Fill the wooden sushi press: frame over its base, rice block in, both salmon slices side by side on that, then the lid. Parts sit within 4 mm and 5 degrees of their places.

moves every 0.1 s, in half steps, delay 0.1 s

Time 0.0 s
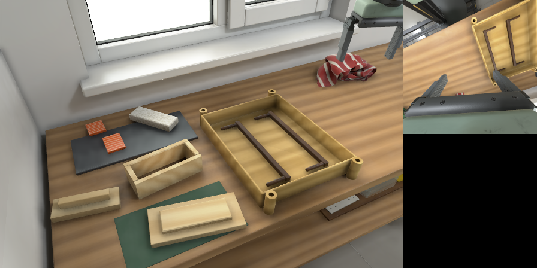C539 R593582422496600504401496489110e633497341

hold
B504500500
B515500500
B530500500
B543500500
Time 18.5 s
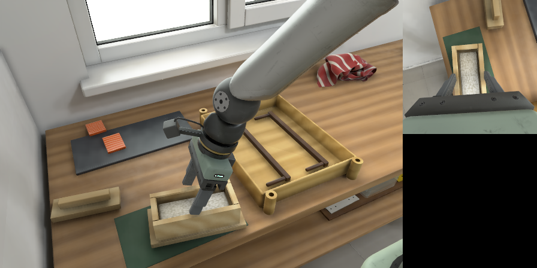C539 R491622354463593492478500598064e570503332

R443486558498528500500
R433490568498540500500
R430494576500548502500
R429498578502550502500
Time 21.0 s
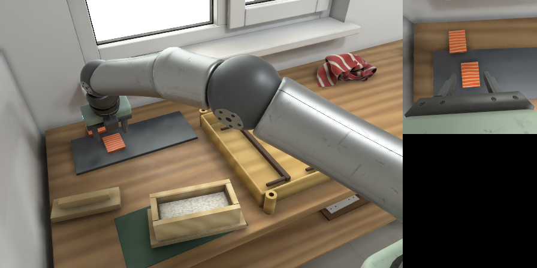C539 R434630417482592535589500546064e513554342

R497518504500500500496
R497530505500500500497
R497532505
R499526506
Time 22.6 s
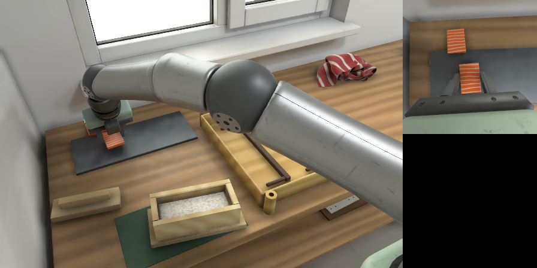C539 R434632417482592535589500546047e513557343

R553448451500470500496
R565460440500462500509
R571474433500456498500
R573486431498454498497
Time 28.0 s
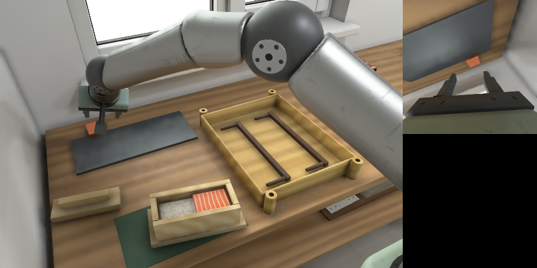C539 R428616422465577554407479470065e525539347

R445542550525474477500
R465548532515486485500
R484548517507494493500
R494534507
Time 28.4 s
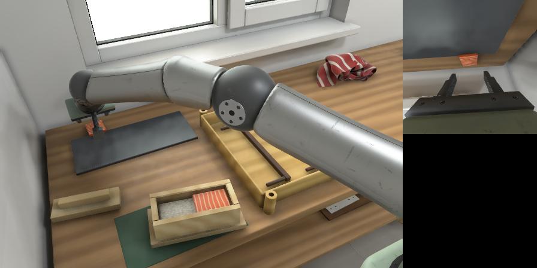C539 R418626431468573560411499454065e515564353

R498522502
hold
hold
R500500500
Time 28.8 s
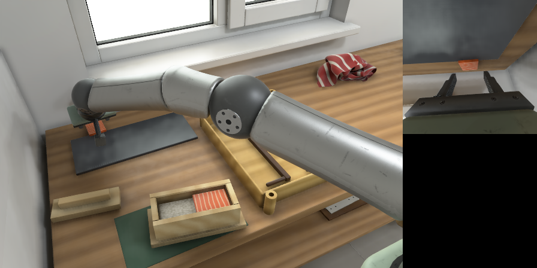C539 R417630432467573560412500453065e514568353

hold
R500502500500500500497
R500508502500500500496
R500518502
R497528504500500500497
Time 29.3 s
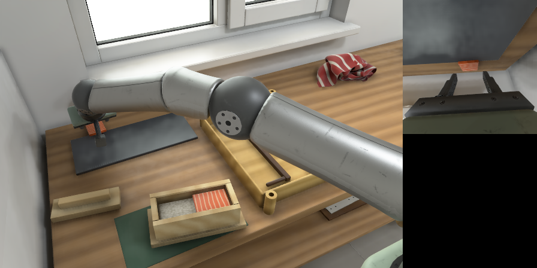C539 R417631432467573560412499453061e514568353

R497532505
R499528506
R499516504500500500497
hold
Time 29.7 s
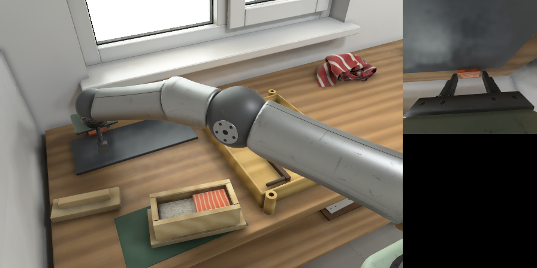C539 R417637433468573560412500453055e513573354

R500502500500500500497
hold
R500500500500498500497
hold
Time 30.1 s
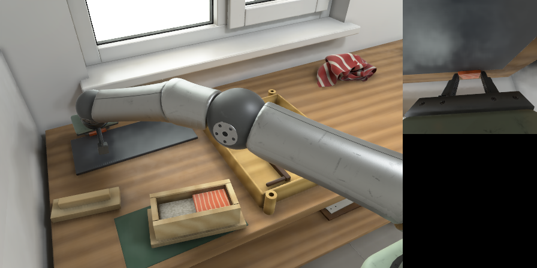C539 R417638433467573560412500453050e513574354

R500500500500500500497
hold
R500498500
R500490500
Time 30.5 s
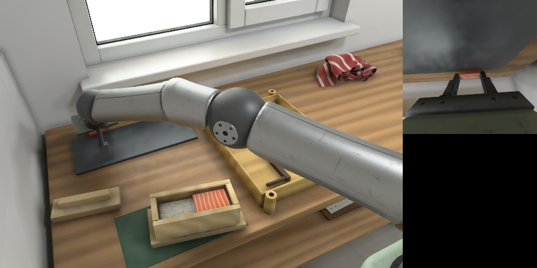C539 R417638433467573560412500453048e513574354

R503476496
R513462484500498502500
R529452469500492500500
R542456453502482500500
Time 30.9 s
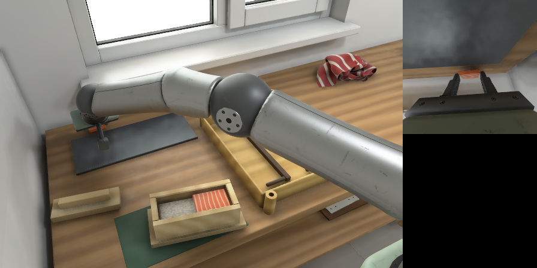C539 R419631431466573560413499451048e514567353

R550468443502474500500
R558476434502466500500
R566482426502460502500
R572488419502458502500
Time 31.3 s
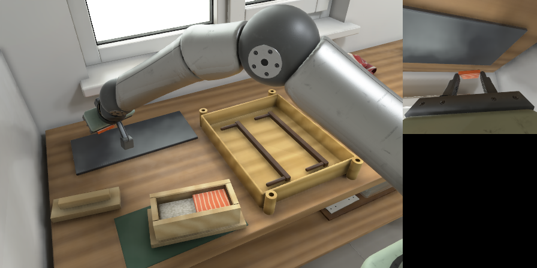C539 R430624417453571552426499433048e524540347

R572490415502458502500
R572492415502458502500
R572492415502456502500
R572492415504456503500
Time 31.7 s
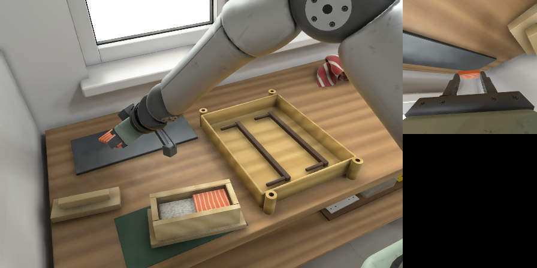C539 R446621399436568536450499413048e536522337

R574492415502458502500
R574492415502456502500
R574492417502456502500
R572492415499456504500
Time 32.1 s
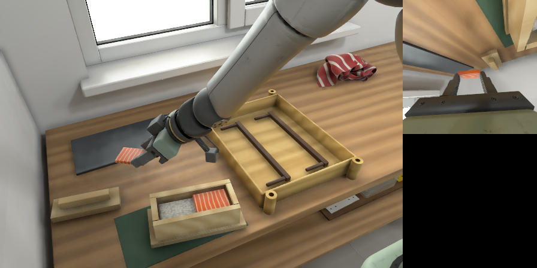C539 R463619380426566514481500402048e548512333

R574494415499456504500
R574496419499460504500
R569496422500464502500
R558502436500472502500
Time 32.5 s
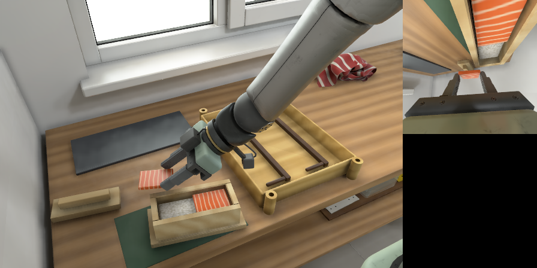C539 R479617361423563491512500401048e559506330

R544510454500484500500
R528516473
R513518488500498500500
R502516498
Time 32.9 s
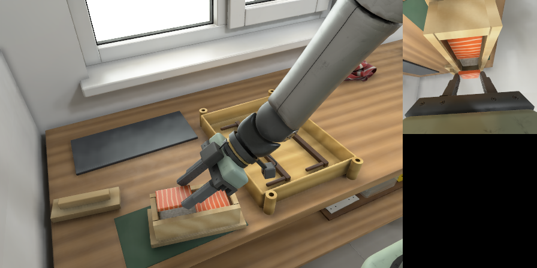C539 R487619352424563483522500402048e563504328

hold
hold
hold
R500506500
R500510500
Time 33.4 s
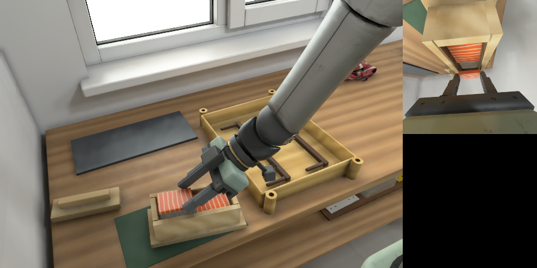C539 R487620352424563483522500402048e562504329

R500508500
R500504500
R500504500
R500502502500500500517
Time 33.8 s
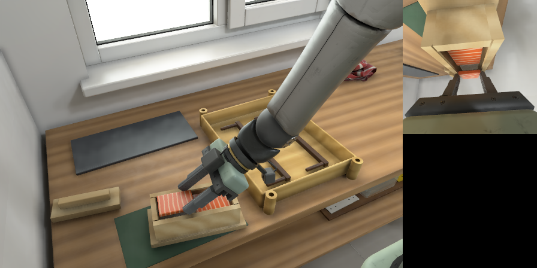C539 R487622352424563483522500402048e560505330

hold
R500500500
hold
hold
hold
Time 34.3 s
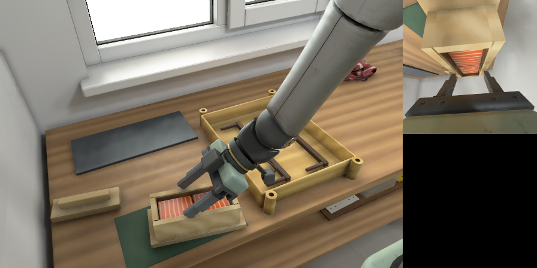C539 R487622352424563483522500402065e560505330

R500490500
R498478502498502500475
R485464503491508496500
R468458506482516490500
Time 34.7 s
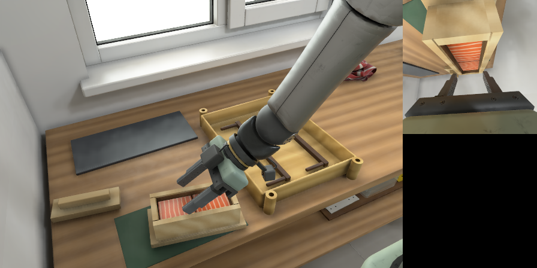C539 R487619352424563483521498402045e562504329

R460466508469530483500
R460480508457542479500
R460488508453546478500
R460492508453548478500
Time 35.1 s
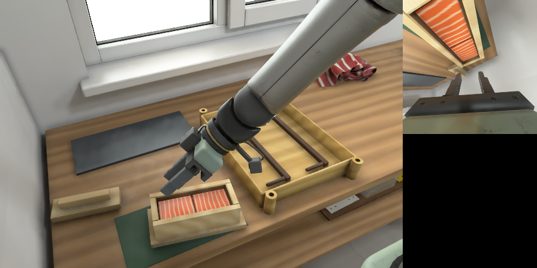C539 R478613354429568484494471404040e564503326

R457494510454552476500
R458496508456552477500
R457498510458552477500
R457498510457554479500
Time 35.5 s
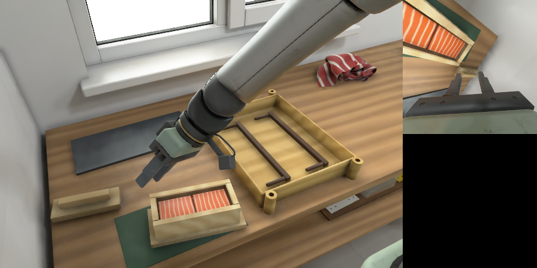C539 R469611356435575485455446429040e560504325

R458500508457556479500
R458500508460556478500
R457502510462558478500e461518492
R458504508463558480500
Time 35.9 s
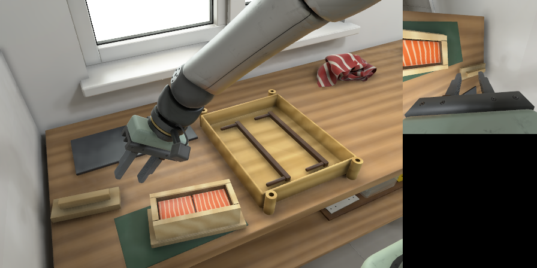C539 R459611358442581487424441473040e551508324

R457502510463560480500
R458504508465560481500
R458504508467560481500
R458506508467562481500
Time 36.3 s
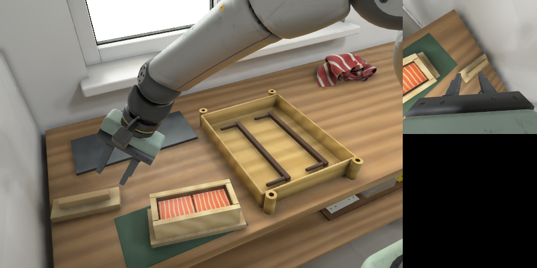C539 R450612360449585489415453525040e542513320

R458508508469562481500
R459510510471562482500
R459512510471564482500
R460516508473564482500
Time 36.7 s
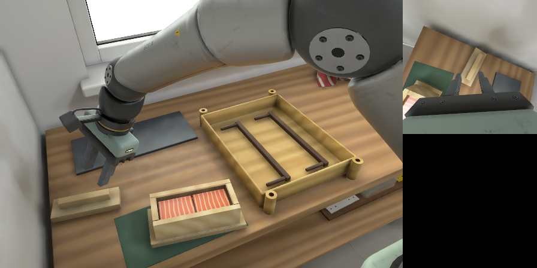C539 R441614362457590490433475570040e530521316

R464518507477560483500
R468522506478554485500
R474532505484540489500
R483538505491526494500e476532507
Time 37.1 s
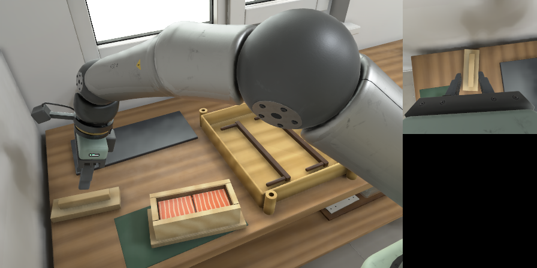C539 R433619364464593491467496594040e520532313

R491532504496514497500e488518508
R498522502
hold
hold
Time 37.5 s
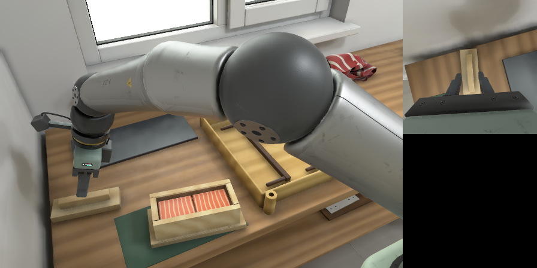C539 R431625364466594492476499597040e516537314

R500500500
hold
R500502500
R498510500
R496524499
R492536498
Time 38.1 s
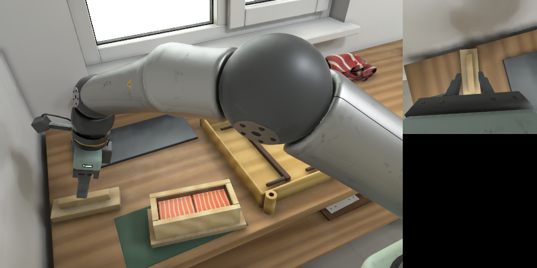C539 R431626364465594492476499597040e516537314

R490544498
R492536498
R496522499
R498508500
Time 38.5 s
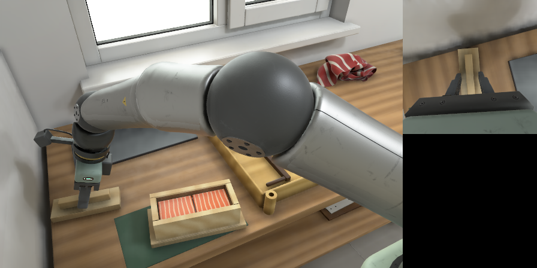C539 R429634364466594492475499597040e513542315

hold
hold
R502500500500500500471
hold
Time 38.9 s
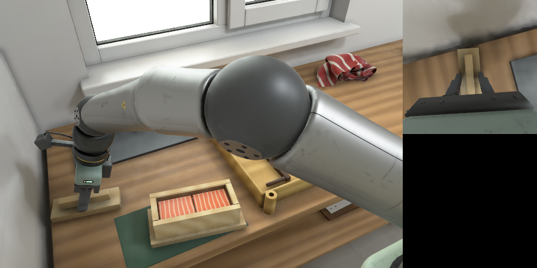C539 R429635364465594492475499597040e512543315

R500500500
hold
R500494500
R500486500
